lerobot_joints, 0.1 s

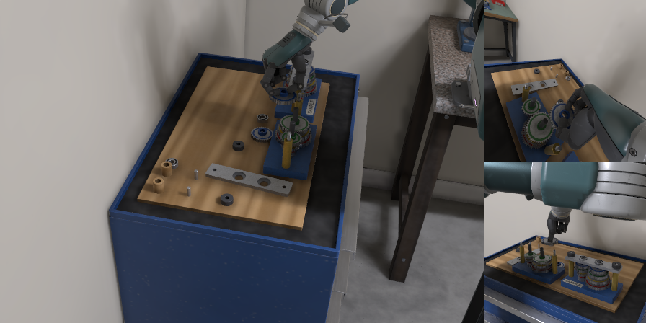R joints 77 74 -91 123 77 -41 20, 455 -159 133, -8 17 -98, 83 56 3, 7, tips 19 31 107, 18 61 109, 7 45 62, -10 43 56, -22 42 51. Torso joints 862. Base. Camera 334 950 831, 14 -77 -62, -98 -21 3
{"j1.pos": 77.2, "j2.pos": 73.9, "j3.pos": -91.3, "j4.pos": 122.5, "j5.pos": 77.4, "j6.pos": -40.6, "j7.pos": 20.3, "grip.pos": 8, "thumb_x.pos": 19.1, "thumb_y.pos": 30.9, "thumb_z.pos": 107.2, "index_x.pos": 17.9, "index_y.pos": 61.4, "index_z.pos": 108.9, "middle_x.pos": 6.7, "middle_y.pos": 45.2, "middle_z.pos": 62.3, "ring_x.pos": -10.0, "ring_y.pos": 43.2, "ring_z.pos": 55.8, "little_x.pos": -21.7, "little_y.pos": 41.5, "little_z.pos": 51.0, "t1.pos": 861.6, "forward.pos": 0.0, "left.pos": 0.0, "turn_left.pos": 0.0}

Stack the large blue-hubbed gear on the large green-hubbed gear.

{"j1.pos": 77.0, "j2.pos": 74.4, "j3.pos": -91.3, "j4.pos": 124.1, "j5.pos": 76.8, "j6.pos": -41.0, "j7.pos": 21.2, "grip.pos": 0, "thumb_x.pos": 20.5, "thumb_y.pos": 52.5, "thumb_z.pos": 93.0, "index_x.pos": 22.7, "index_y.pos": 39.2, "index_z.pos": 93.7, "middle_x.pos": 6.7, "middle_y.pos": 44.5, "middle_z.pos": 63.0, "ring_x.pos": -10.1, "ring_y.pos": 43.5, "ring_z.pos": 55.5, "little_x.pos": -21.0, "little_y.pos": 40.6, "little_z.pos": 51.9, "t1.pos": 861.6, "forward.pos": 0.0, "left.pos": -0.1, "turn_left.pos": 0.0}
